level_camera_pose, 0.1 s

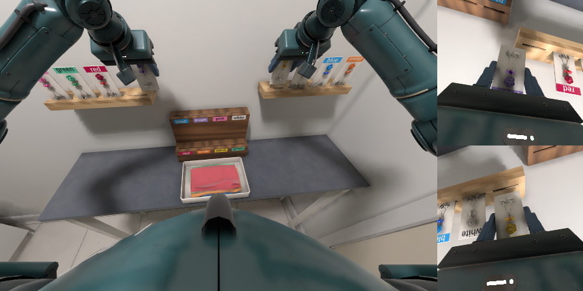R 195 172 480, -7 75 65, -100 0 -10, 55. L -212 167 435, -6 76 65, -99 1 -11, 55. Base. Head 0 48. Camera 544, 0 74 67, 100 0 0
R549543370493575565400500490055 L447542359494576565401501489055 B500500500 E500500

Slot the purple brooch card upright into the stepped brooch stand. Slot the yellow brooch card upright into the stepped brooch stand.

R549543370493575565400500490052 L455542360494576565401501489052 E500499
